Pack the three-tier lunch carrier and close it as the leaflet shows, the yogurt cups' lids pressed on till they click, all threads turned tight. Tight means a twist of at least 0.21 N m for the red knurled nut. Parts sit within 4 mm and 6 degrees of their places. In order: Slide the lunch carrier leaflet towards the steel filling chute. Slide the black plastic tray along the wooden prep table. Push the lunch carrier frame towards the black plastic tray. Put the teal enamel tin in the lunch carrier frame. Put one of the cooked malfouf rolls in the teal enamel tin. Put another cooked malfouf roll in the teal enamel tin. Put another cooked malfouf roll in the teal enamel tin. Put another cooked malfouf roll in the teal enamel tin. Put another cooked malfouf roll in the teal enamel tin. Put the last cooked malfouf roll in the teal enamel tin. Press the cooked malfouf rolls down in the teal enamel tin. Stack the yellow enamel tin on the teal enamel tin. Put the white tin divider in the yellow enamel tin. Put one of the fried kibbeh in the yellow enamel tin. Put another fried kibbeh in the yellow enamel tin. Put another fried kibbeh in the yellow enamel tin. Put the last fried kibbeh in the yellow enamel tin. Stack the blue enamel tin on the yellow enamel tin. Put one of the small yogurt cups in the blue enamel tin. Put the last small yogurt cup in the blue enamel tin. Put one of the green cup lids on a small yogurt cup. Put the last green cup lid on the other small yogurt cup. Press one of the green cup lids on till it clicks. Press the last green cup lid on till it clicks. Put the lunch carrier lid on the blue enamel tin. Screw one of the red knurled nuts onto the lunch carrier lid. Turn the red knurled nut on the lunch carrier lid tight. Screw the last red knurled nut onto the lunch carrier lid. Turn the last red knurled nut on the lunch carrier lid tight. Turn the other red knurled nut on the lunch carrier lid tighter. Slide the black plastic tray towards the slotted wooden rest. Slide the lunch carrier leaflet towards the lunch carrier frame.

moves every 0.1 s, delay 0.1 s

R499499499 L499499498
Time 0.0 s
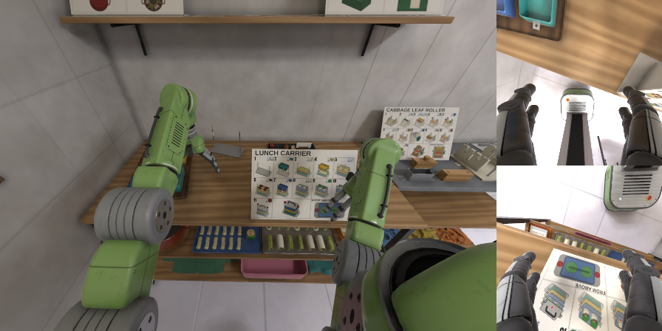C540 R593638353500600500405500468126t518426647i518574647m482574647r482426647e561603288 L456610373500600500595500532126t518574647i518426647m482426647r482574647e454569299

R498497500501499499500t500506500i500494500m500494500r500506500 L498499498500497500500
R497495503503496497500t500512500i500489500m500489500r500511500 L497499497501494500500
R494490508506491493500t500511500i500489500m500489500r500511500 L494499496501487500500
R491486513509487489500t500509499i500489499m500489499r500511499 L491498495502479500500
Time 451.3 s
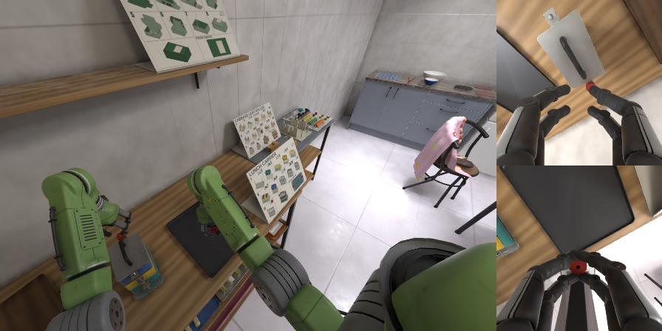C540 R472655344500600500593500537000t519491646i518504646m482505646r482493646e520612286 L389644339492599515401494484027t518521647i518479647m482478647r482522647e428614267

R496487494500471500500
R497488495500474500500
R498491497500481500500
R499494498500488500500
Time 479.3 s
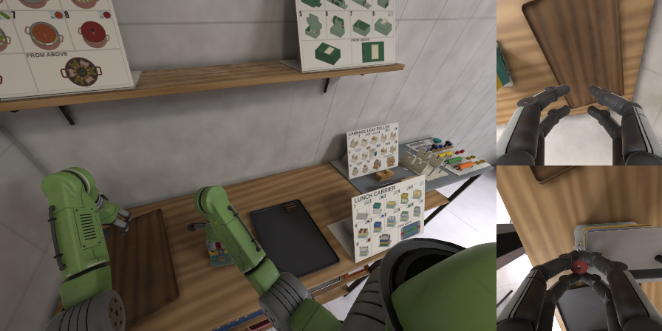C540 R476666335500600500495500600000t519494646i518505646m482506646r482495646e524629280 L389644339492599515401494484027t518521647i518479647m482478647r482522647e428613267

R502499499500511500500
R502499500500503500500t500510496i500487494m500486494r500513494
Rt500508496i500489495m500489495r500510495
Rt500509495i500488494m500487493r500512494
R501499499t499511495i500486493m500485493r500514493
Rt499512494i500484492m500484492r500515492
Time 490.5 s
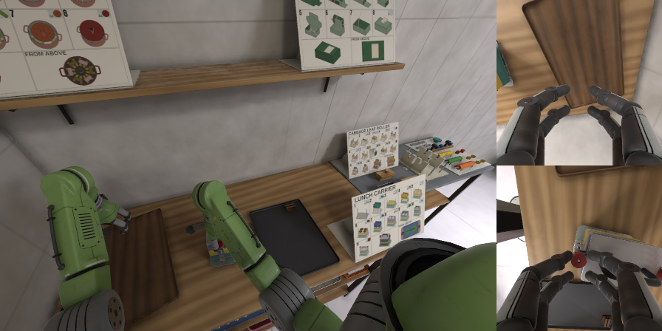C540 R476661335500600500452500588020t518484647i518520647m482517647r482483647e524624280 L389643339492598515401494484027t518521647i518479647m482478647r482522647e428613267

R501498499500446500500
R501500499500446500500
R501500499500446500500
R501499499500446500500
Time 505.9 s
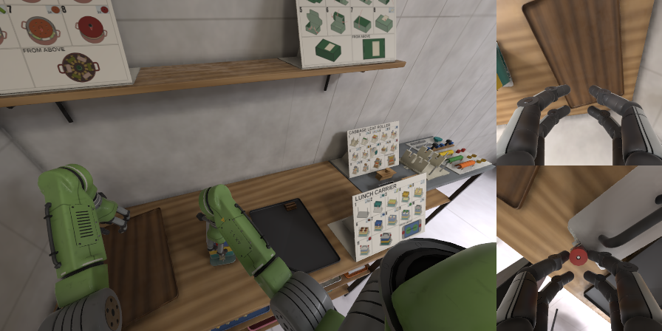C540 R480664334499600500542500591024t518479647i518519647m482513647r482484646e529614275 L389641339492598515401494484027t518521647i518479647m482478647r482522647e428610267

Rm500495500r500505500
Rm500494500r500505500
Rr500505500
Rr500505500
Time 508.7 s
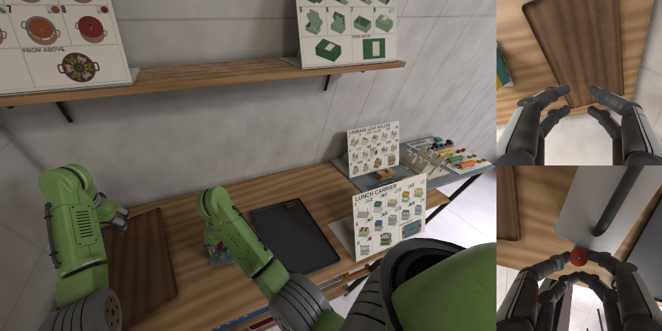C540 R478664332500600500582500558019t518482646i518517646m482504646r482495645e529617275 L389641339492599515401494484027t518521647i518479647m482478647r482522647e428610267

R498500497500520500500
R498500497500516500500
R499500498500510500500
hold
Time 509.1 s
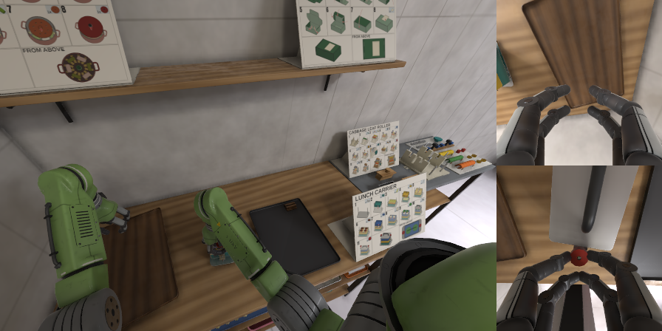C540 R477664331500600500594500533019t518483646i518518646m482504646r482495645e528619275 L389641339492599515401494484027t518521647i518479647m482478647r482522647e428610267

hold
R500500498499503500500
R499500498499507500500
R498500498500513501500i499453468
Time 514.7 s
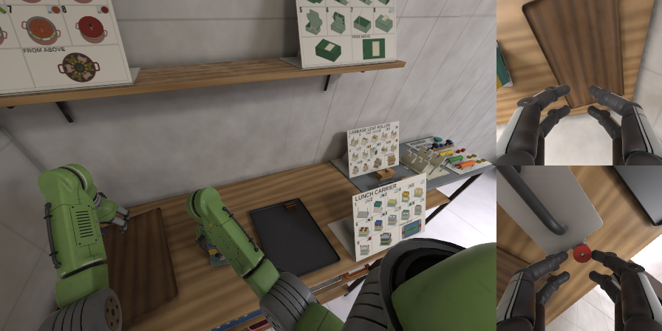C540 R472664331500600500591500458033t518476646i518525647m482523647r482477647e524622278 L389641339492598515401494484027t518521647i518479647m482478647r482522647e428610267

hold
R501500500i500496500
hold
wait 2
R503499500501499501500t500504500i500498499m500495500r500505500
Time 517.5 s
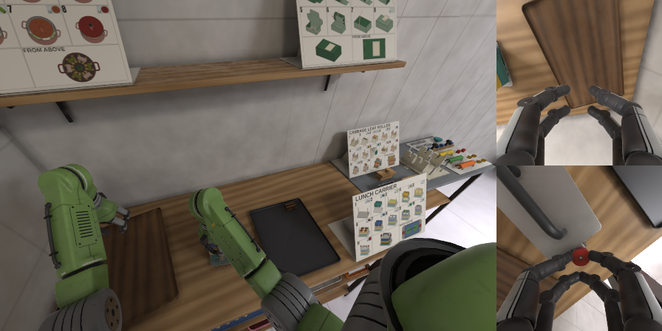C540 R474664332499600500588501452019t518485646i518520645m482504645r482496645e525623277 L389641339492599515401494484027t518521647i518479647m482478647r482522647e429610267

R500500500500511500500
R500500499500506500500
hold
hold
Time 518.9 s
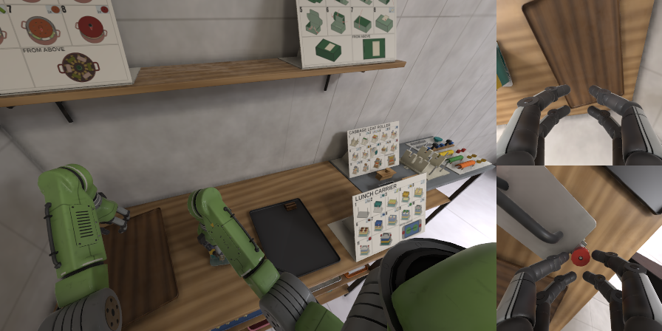C540 R473665332500600500580501441037t518476646i518529646m482516646r482485646e524624278 L389641339492599515401494484027t518521647i518479647m482478647r482522647e428610267

R501498499t500502501i500498501m500506501
R501493499i500496500r500497500
R501485499t500501500i500495500
R501472500i500495500
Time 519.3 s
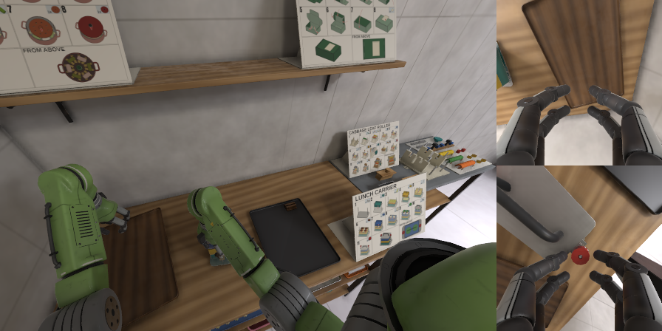C540 R473663332499600500580501440037t518476647i518529647m482524647r482476647e524623278 L389641339492599515401494484027t518521647i518479647m482478647r482522647e428610267

R501464501500502500500
R500469507500507500500
R498479516500512500500
R496489527499519500500
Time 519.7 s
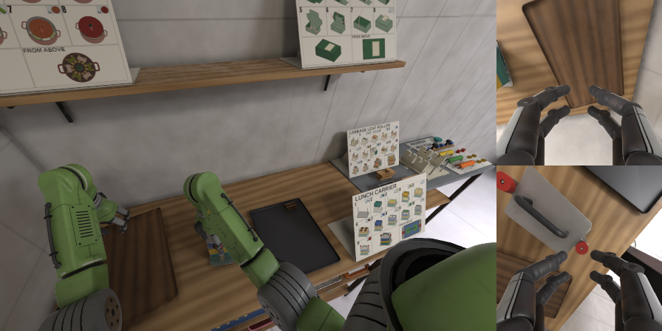C540 R472650334499600501576501435034t518475647i518525647m482524647r482476647e523615280 L389641339492598515401494484027t518521647i518479647m482478647r482522647e428610267

R494496536499526500500
R493499540500530500500
R493499542501532500500
R493499542501532500500
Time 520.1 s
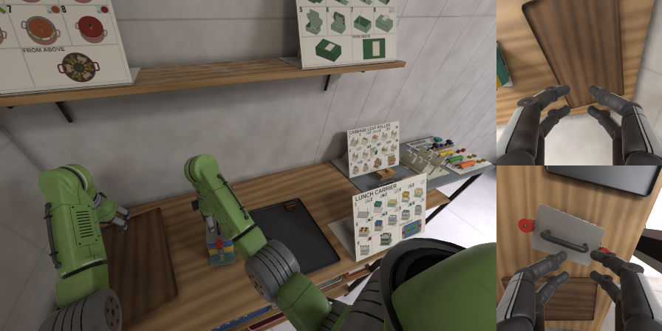C540 R470648350500600499545499411033t518475647i518525647m482524647r482476647e516612291 L389641339492598515401494484027t518521647i518479647m482478647r482522647e429610267

R493499541501532501500
R494499541502532501500
R494500541502531501500
R495504536501529501500
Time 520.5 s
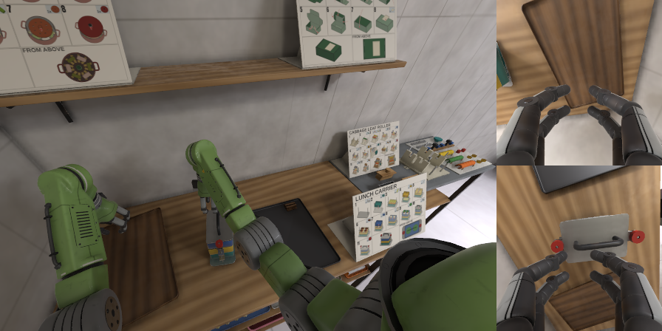C540 R466649371500600499493499400033t518475647i518525647m482524647r482476647e508609310 L389641338492598515401494484027t518521647i518479647m482478647r482522647e429610266

R496508528501525501500
R498509518502517501500
R499507509502511501500
R500504503
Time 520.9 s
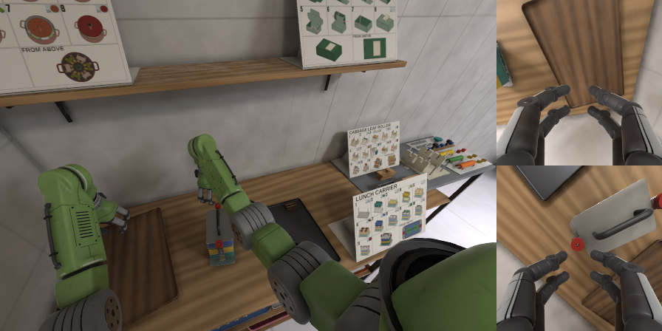C540 R465652379500600499468499405033t518475647i518525647m482524647r482476647e506606316 L389641338492599515401494484027t518521647i518479647m482478647r482522647e429610266

hold
hold
hold
hold
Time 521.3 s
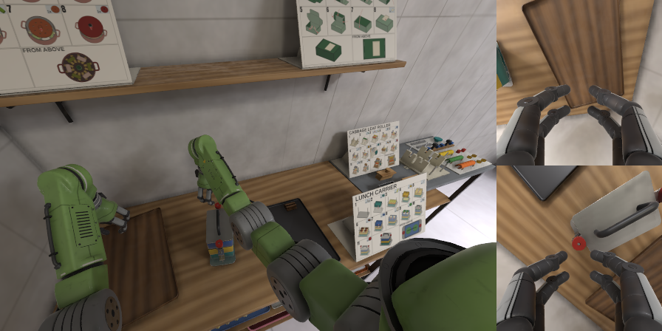C540 R464653380499600500465500406033t518475647i518525647m482524647r482476647e506607317 L389641338492598515401494484027t518521647i518479647m482478647r482522647e429610266

R503503499e501495499
R504508498e502497499
R505513498500501500500e502503498
R505518497e502508498
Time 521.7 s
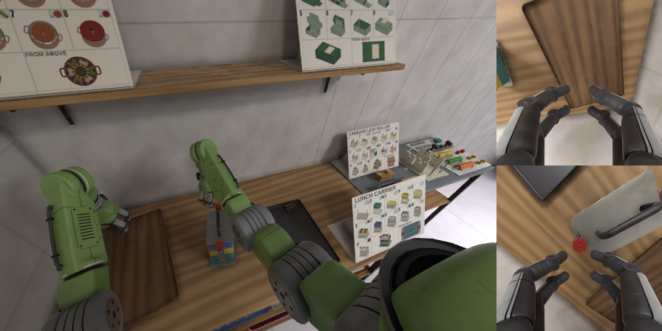C540 R465657380499600500465500406033t518475647i518525647m482524647r482476647e506608316 L389643338492599515401494484027t518521647i518479647m482478647r482522647e429611266

R504516498e501506499
R502513499
R501510499
R501508499
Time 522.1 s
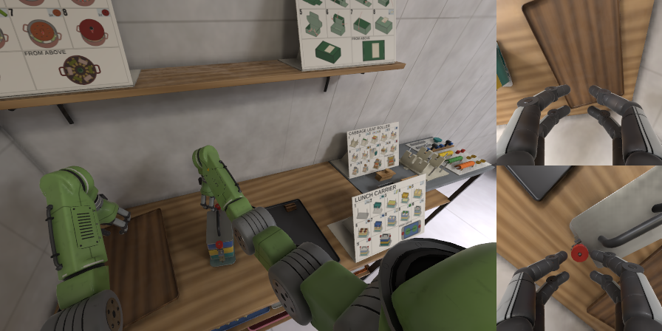C540 R466664380500600500464500407033t518475647i518525647m482524647r482476647e507611315 L389643338492599515401494484027t518521647i518479647m482478647r482522647e429611266

hold
hold
hold
hold
hold
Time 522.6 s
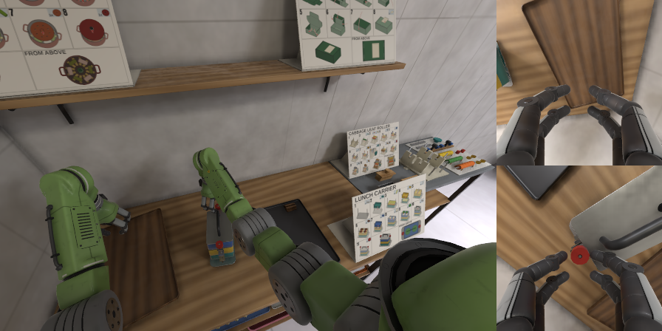C540 R466666380500600500464500407033t518475647i518525647m482524647r482476647e507611315 L389643338492599515401494484027t518521647i518479647m482478647r482522647e429611266

hold
hold
R502499498
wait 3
Rt500505500i500495500m500494500r500505500
R501499499
Rt500505500i500495500r500505500
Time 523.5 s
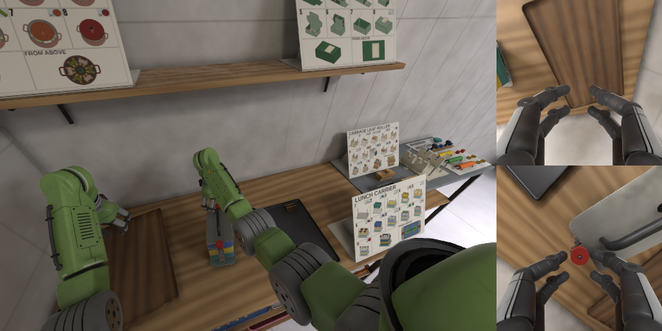C540 R466666380500600500464500407029t518478647i518523647m482522647r482477647e508612315 L389643338492599515401494484027t518521647i518479647m482478647r482522647e429611266

Rt500505500i500498500m500494500r500505500
Rt500505500i500500499m500494500r500505500
Rt500501500m500494500r500505500
Rm500494500r500505500
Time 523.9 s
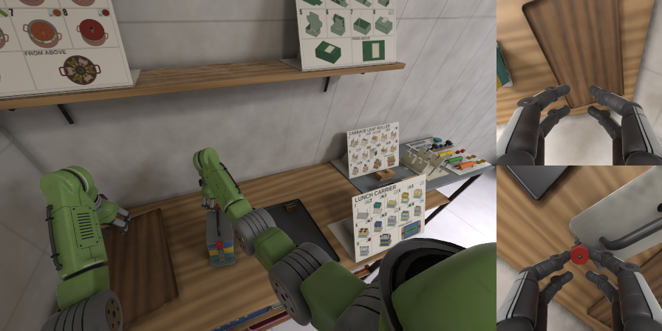C540 R466665380500600500464500407024t518482647i518522647m482515647r482483647e508612315 L389643338492598515401494484027t518521647i518479647m482478647r482522647e429611266

Rm500494500r500505500
Ri500500501m500494499r500505500
Rm500494499r500505500
Rm500494500r500505500
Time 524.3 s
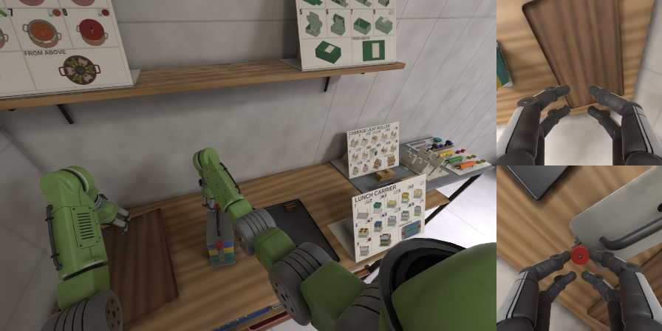C540 R466666380500600500464500407025t518481647i518522646m482510647r482488647e508612315 L389643338492599515401494484027t518521647i518479647m482478647r482522647e429611266

Ri500500499m500496500r500505500
Rt500502499i500498499m500499500r500503500
Rt500515494i500479492m500483490r500518490
Rt500527486i500462481m500467476r500534476
Rt500535479i500453469m500457463r500543463
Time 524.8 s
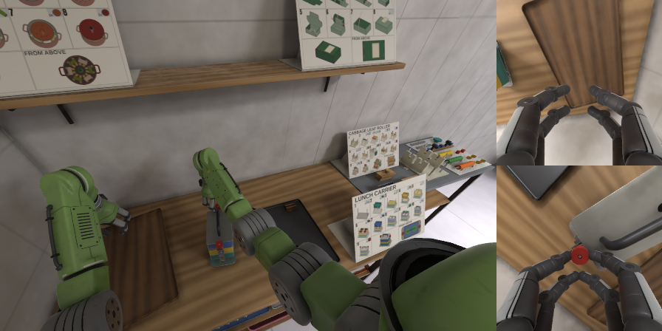C540 R466666380500600500464500407019t518484646i518519646m482504645r482495645e508612315 L389643338492599515401494484027t518521647i518479647m482478647r482522647e429611266

Ri500454470m500459465r500541466
Rt501533480
hold
hold
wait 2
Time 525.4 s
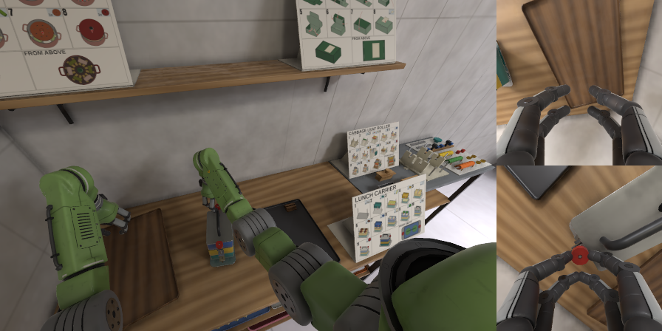C540 R466666380499600500465500406019t519484646i518519646m482504645r482495645e508612314 L389643338492599515401494484027t518521647i518479647m482478647r482522647e429611266

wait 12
R502497498
hold
hold
R502498498500503500500
R502498498500507500500
R502499500500514499500
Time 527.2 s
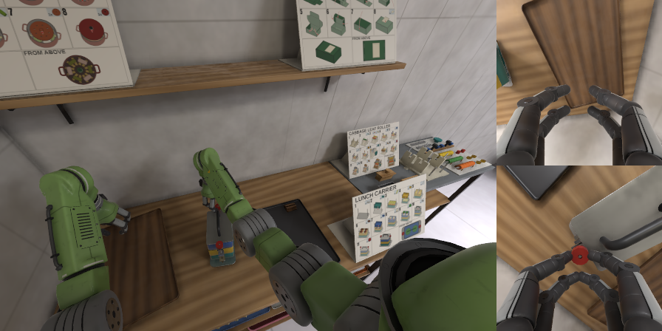C540 R466666380499600500463500407019t519484646i518519646m482504645r482495645e508612314 L389643338492599515401494484027t518521647i518479647m482478647r482522647e429610265

R503500501500520499500
R503499501500524500500
R504499501500526500500
R504499501500527500500
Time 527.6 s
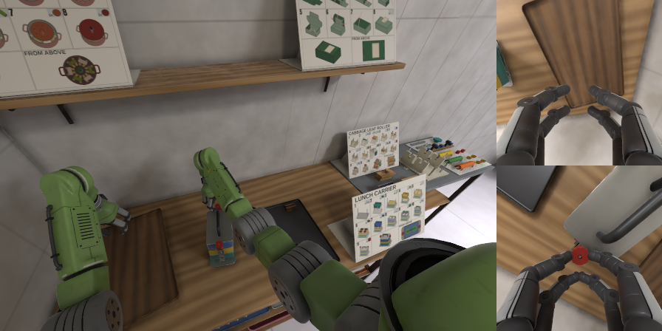C540 R467666381500600500436500423019t519484646i518519646m482504645r482495645e508611316 L389643338492598515401494484027t518521647i518479647m482478647r482522647e429611266

R504499501500527500500t499532481i501454470
R504499501500525500500
R504499500500523500500
R503499500501517500500
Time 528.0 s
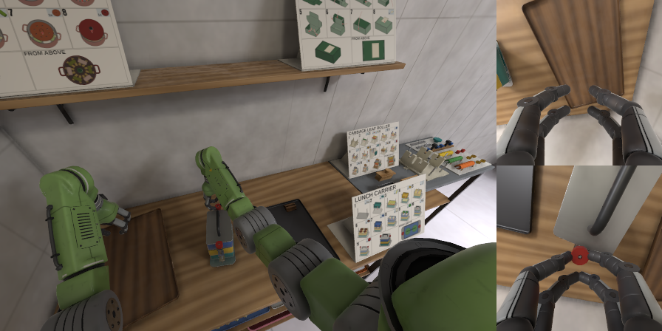C540 R468666382500600500414500449019t517484646i518519646m482504645r482495645e508611316 L389642338492598515401494484027t518521647i518479647m482478647r482522647e429611266

R502499500500510500500
R501499499500504500500
R501499499
hold
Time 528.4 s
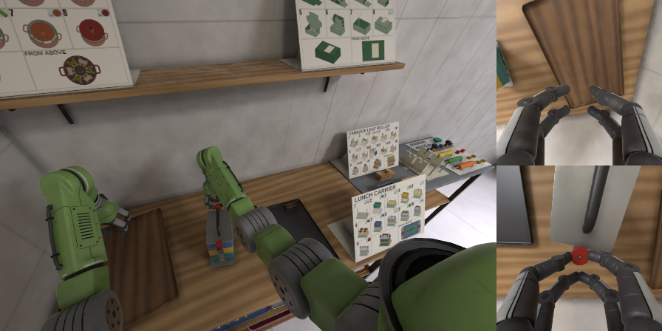C540 R468666382500600500406500465019t517484646i518519646m482504645r482495645e508612316 L389642339492598515401494484027t518521647i518479647m482478647r482522647e429611266

hold
R501499499500503500500
R502499500500507500500
R503499500500513500500
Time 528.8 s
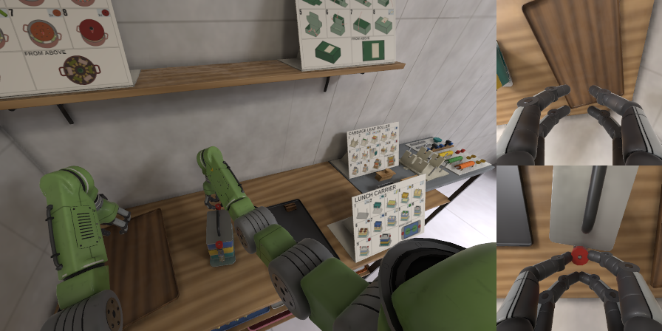C540 R469666382500600500405500468019t517484646i518519646m482504645r482495645e509612316 L389642338492598515401494484027t518521647i518479647m482478647r482522647e429611266

R503499500501518500500
R504499500501520500500
R504499500500520500500
R503499500500515500500
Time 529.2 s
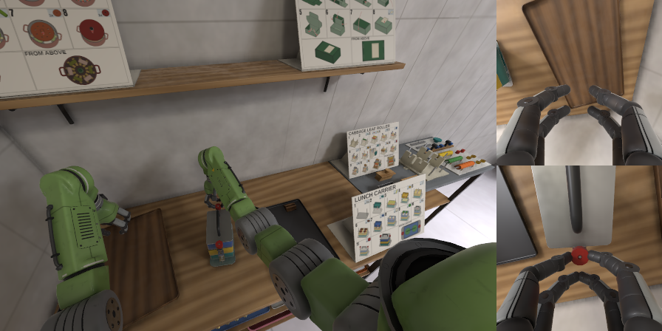C540 R470666383500600500400500494019t517484646i518519646m482504645r482495645e509613316 L389642339492598515401494484027t518521647i518479647m482478647r482522647e429611266

R502499500500510500500
R502499500
hold
hold
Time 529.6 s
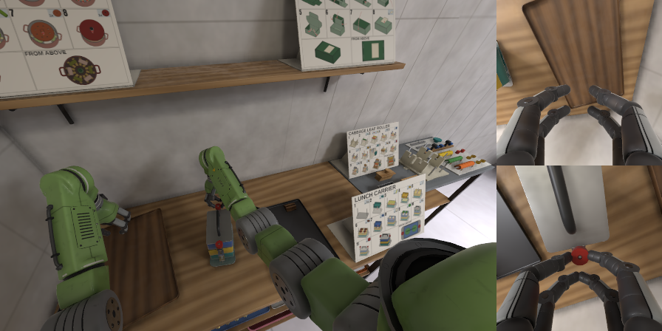C540 R470666383500600500400500506019t517484646i518519646m482504645r482495645e509613317 L389642339492598515401494484027t518521647i518479647m482478647r482522647e429611266

R501499500501503500500
R502499499501507500500
R503499499500513500500
R504499500500518500500
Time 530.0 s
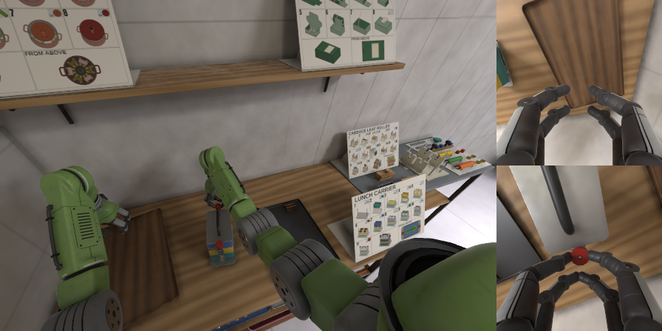C540 R471666383500600500401500513019t517484646i518519646m482504645r482495645e510613316 L389642339492598515401494484027t518521647i518479647m482478647r482522647e429611266

R504499499500521500500
R504499499500520500500
R504499499500516500500
R503499499501510500500
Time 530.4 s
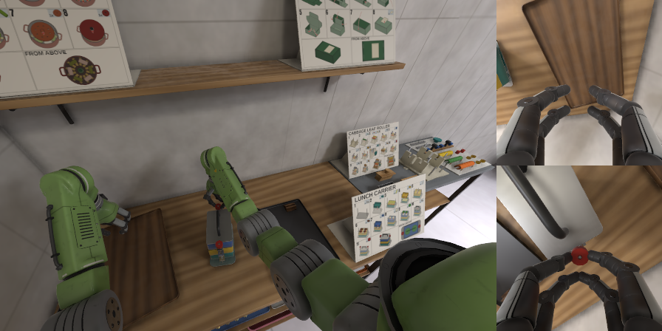C540 R472666382499600500409500540019t516484646i518519646m482504645r482495645e510614316 L389642339492598515401494484027t518521647i518479647m482478647r482522647e429611266

R502499500501505500500t502532482i499454469
hold
Ri499454469
Ri499454469
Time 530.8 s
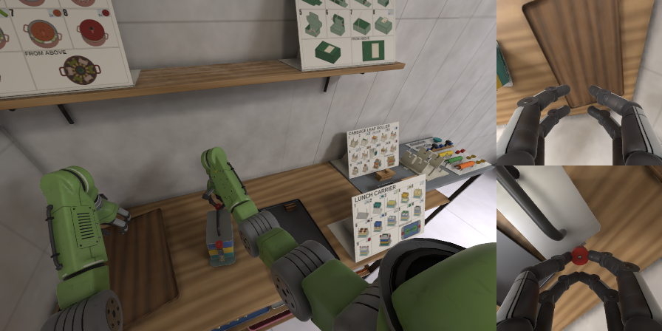C540 R472666382499600500411499546019t517484646i518519646m482504645r482495645e511615316 L389642339492598515401494484027t518521647i518479647m482478647r482522647e429611266

Ri499454469
R502499500500503500500i498454469
R502499499500507500500i498454469
R503499499500513500500i498454469
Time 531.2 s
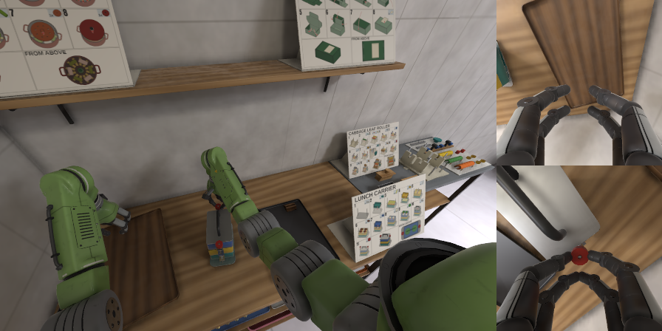C540 R472666382499600500413499549019t517484646i518519646m482504645r482495645e511615316 L389642339492598515401494484027t518521647i518479647m482478647r482522647e429611266

R504499498500518500500i498454469
R504499498500520500500i498454469
R504499498500520499500i498454469
R504499498500515499500i498454469
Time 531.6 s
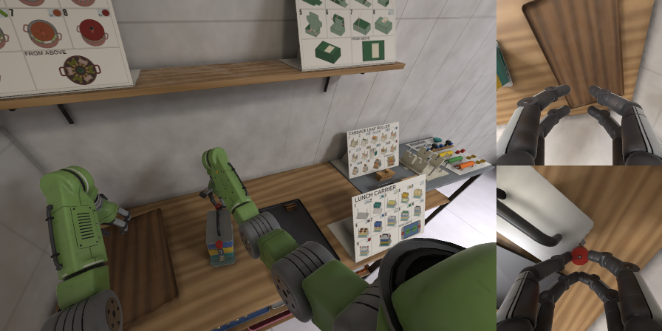C540 R473666381499600500428500569019t517484646i518519646m482504645r482495645e511616315 L389642339492598515401494484027t518521647i518479647m482478647r482522647e429611266

R503499499501510500500i498454469
Ri498454469
R502499500500502500500i498454469
Ri498454469
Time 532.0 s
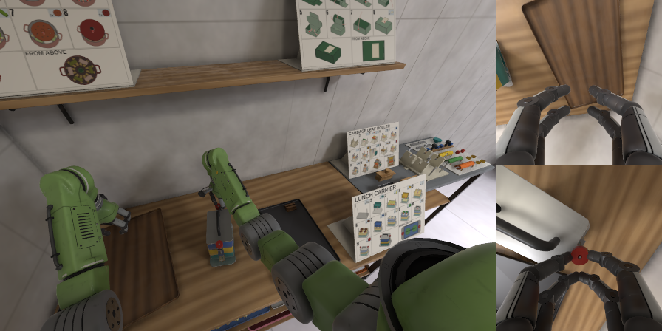C540 R474666381500600500436500577019t517484646i518519646m482504645r482495645e512617315 L389642339492598515401494484027t518521647i518479647m482478647r482522647e429611266

Ri498454469
Rt501525487i498463479m500467476r500533477
Rt501509497i499486495m500487494r500513494
Rt500499500i500500501m500500501r500500501
Rt500499500i500501500m500501500r500499500
Rt500499499i500502500m500501499r500499499
